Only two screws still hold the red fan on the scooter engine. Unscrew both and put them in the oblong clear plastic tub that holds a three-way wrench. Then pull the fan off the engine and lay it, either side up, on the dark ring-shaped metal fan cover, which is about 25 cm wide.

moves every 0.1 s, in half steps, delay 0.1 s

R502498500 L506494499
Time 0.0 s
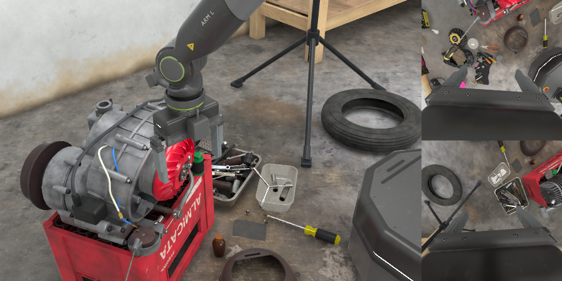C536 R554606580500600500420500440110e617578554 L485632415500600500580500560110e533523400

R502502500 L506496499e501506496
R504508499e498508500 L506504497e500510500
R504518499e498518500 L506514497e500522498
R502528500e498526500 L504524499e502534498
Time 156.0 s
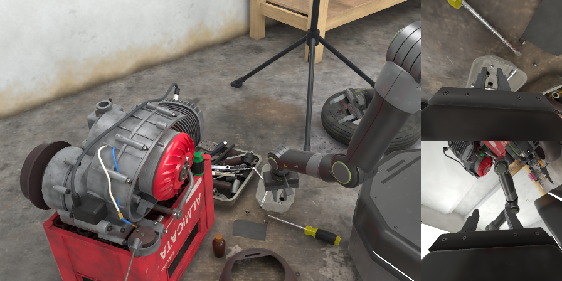C536 R595700567437477426538574444059e669674560 L548766536505598520400507494022e583681473

L483440452493506505500
L473446443484516515500
L459454441474528526500
L451458441464536532500
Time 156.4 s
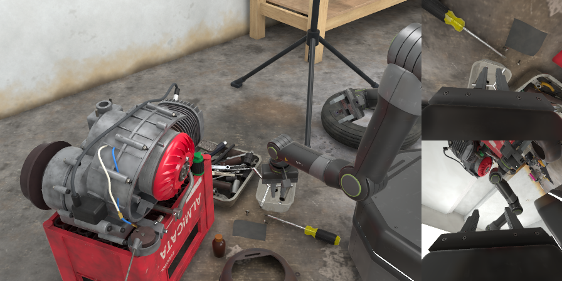C536 R595700567437477426538574444059e669674560 L543753526499599512400498503018e586684463

L449458441461538534500
L451454441461538534500
L449450441459538534500
L447446443459536534500
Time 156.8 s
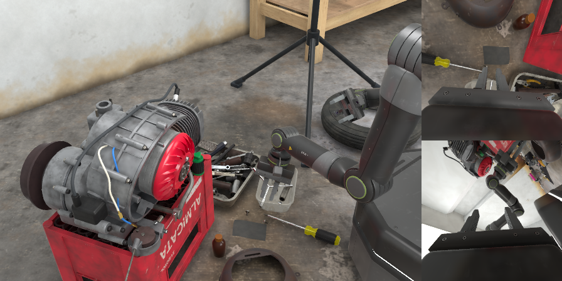C536 R595700567437477426538574444059e669674560 L532744513474596488408479534018e589684461

L449444445459536534500
L449442445459538534500
L448440447459538534500
L450438447459536534500
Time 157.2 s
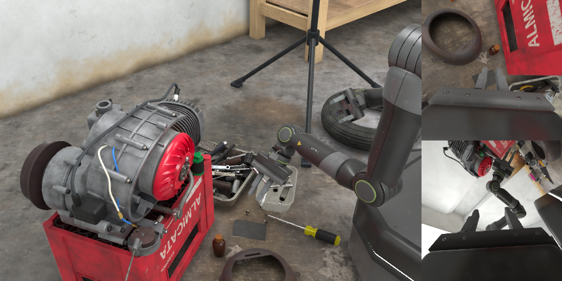C536 R595700567437477426538574444059e669674560 L521732501445579473429473565018e594685459

L452436450457534535500
L454434452457534535500
L457434454458536532500
L457432454456536533500
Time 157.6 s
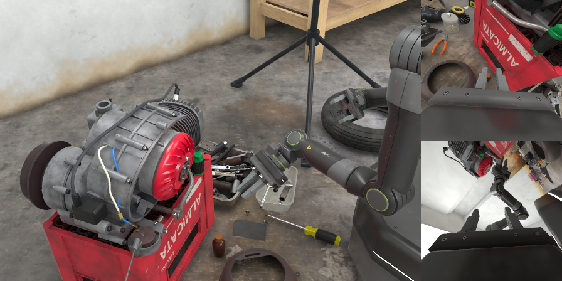C536 R595700567437477426538574444059e669674560 L510718491420552470455482588018e599685451

L459432458456534533500
L462432461458534532500
L464430461456534533500
L464430463456534531500
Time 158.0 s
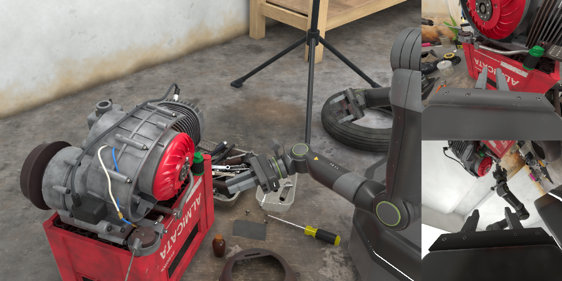C536 R595700567437477426538574444059e669674560 L501703481404523481482506598018e600684438

L467430467456534531500
L471430468456534531500
L473432470458532530500
L474430472456532531500
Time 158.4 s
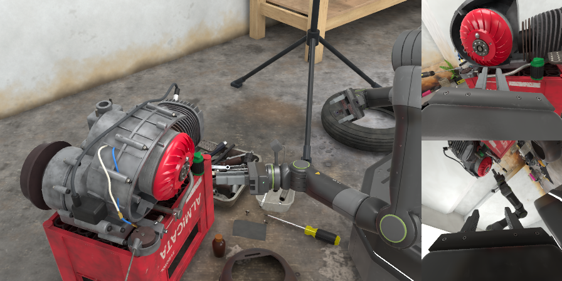C536 R595700567437477426538574444059e669674560 L494688474400497504502537593018e595678419

L476432473456534529500
L476436475457532527500
L475440481461528524500
L471454494472520516500
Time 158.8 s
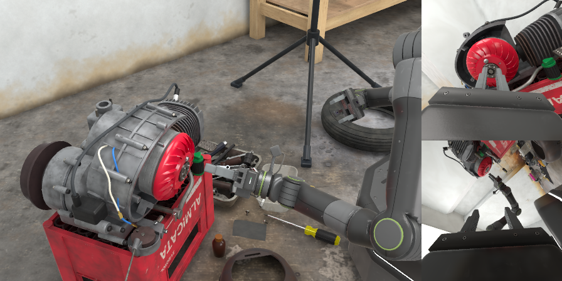C536 R595700567437477426538574444059e669674560 L488674469407482531512566574018e584664398

L463472508487508508500
L465486511
L481494509
L496498503500500500500
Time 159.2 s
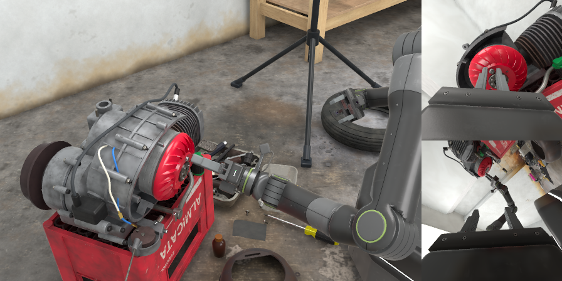C536 R595700567437477426538574444059e669674560 L481669470410480539513574567018e573656394

L500498500
hold
hold
L502498500
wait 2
L494494503
L489492506
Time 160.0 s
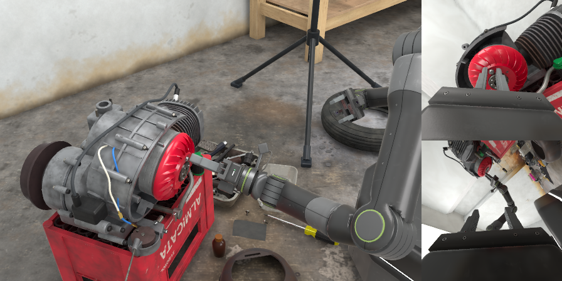C536 R595700567437477426538574444059e669674560 L481669470410481539513574566018e573656394

L489494506
L495496505500500502489
L498498502498500502500
L500498500504500497500
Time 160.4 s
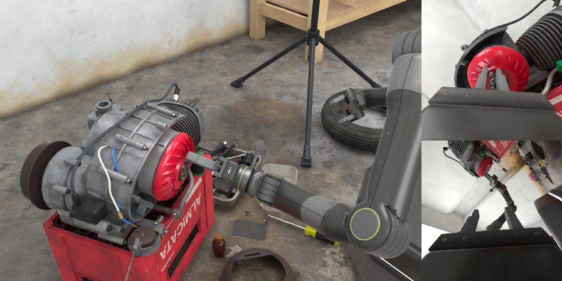C536 R595700567437477426538574444059e669674560 L479668471410480539513574567018e571656395

L501496496540508482500
L501494494580518466500
L499494492599520459500
L499496490603520456500
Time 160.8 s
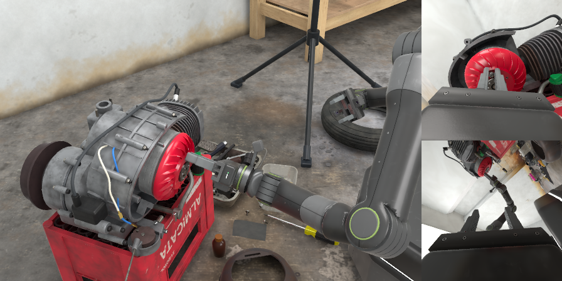C536 R595700567437477426538574444059e669674560 L478668471410481539526548584013e570656395

L499496490603522456500
L499498492595520460510
L499498494559512475506
L502498498512502496500
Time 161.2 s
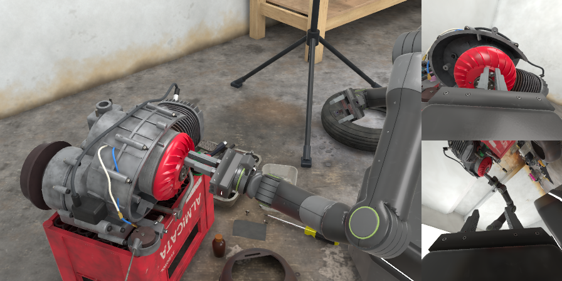C536 R595700567437477426538574444059e669674560 L478668469410481539543469585013e570654393

L502496502460490518500
L505496505420482534500
L505496507401480543500
L503498508397480544500
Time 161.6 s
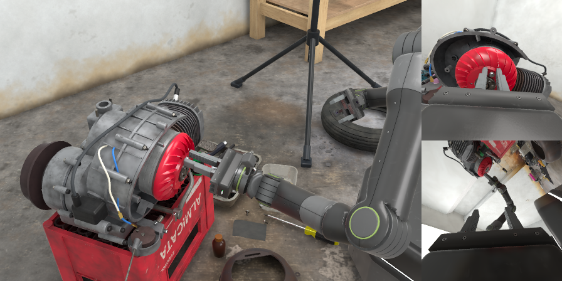C536 R595700567437477426538574445059e669674560 L478668470410481538540493591019e570655394

L503502508399478543500
L503502508409480540489
L503500504441488525500
L502498500483496509500
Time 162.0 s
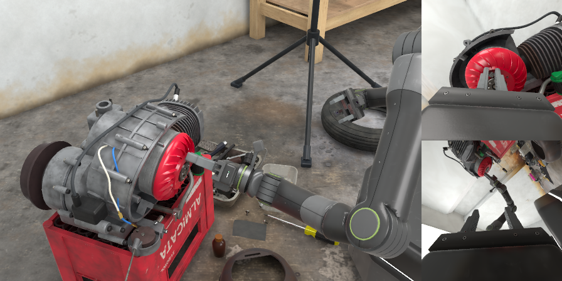C536 R595700567437477426538574444059e669674560 L479668471410480539517567573013e571656395

L501494496538508484500
L499492494582518466495
L499494492599520459504
L499496490603520456500
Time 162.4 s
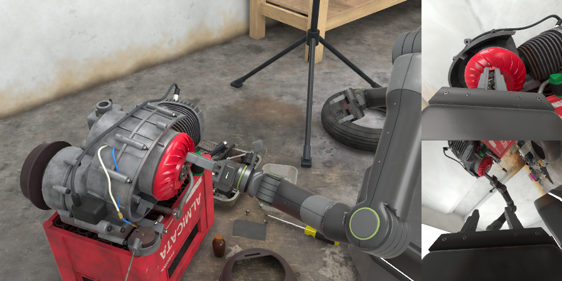C536 R595700567437477426538574444059e669674560 L478668471410481539526548584012e570656394

L497496490603522456500
L497498492595520460510
L499498494557512475507
L502498498512502496500
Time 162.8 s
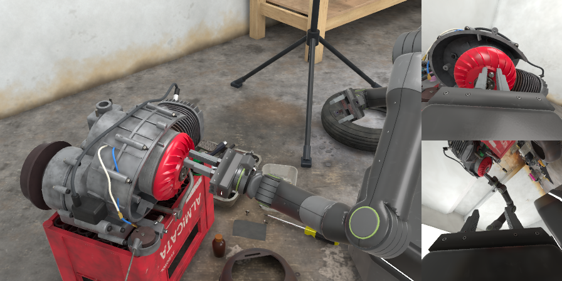C536 R595700567437477426538574444059e669674560 L478668469410481539543469585022e570654393

L503498504460490518500
L503498508420482534500
L505496507403480541500
L505498507399480543500
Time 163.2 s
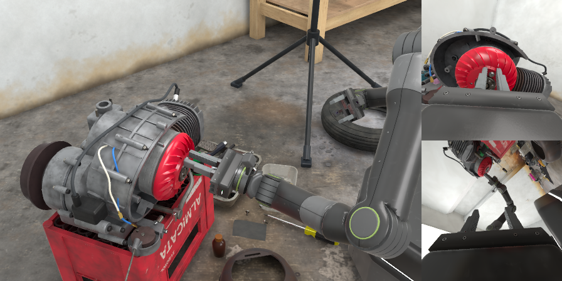C536 R595700567437477426538574444059e669674560 L478668470410481538540493591019e570655394

L503500508399478543500
L503502506407480540489
L503502504441488525500
L502498498483496509500
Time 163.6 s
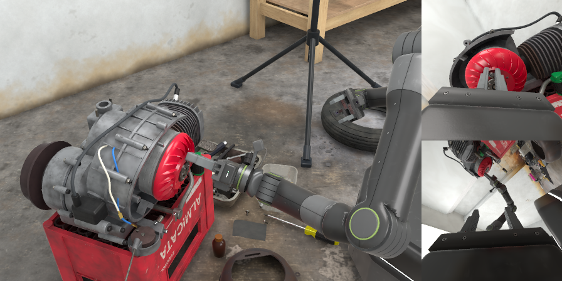C536 R595700567437477426538574444059e669674560 L479668472410480539517567572012e570656395

L501496496538508484500
L501494492582516466495
L499494490601520457504
L499496490603522456500
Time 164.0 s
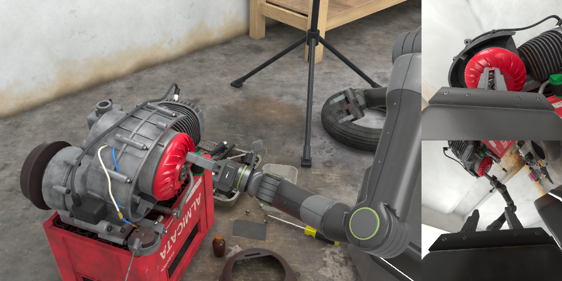C536 R595700567437477426538574444059e669674560 L478668471410480539526548584012e570656395

L499498490603522456500
L499500492595520460510
L499500494557512475507
L500498498512502496500
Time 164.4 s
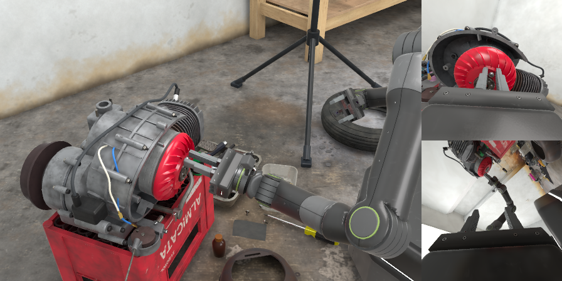C536 R595700567437477426538574444059e669674560 L478668469410481539543469585022e570654394

L503496504460492518500
L505496507420482534500
L505496507403478541500
L503498508399478543500
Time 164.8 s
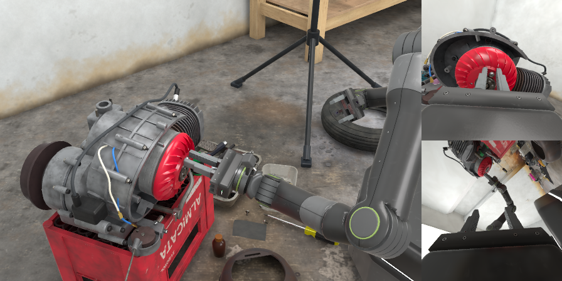C536 R595700567437477426538574444059e669674560 L478668470410480538540493591019e570655394

L503500508399480543500
L503502506407480540489
L503502504441488525500
L502498500485496506500
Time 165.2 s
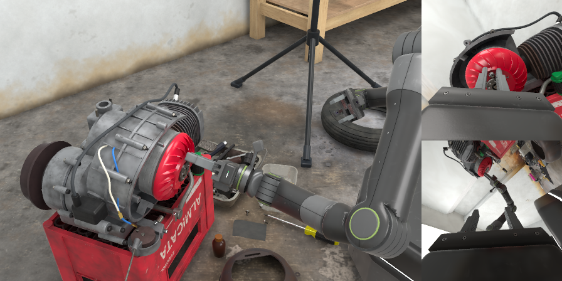C536 R595700567437477426538574444059e669674560 L478668471410480539516567572019e570656395

L501494496538508484500
L501492494580516466500
L499494492599520459500
L499496490605522456495
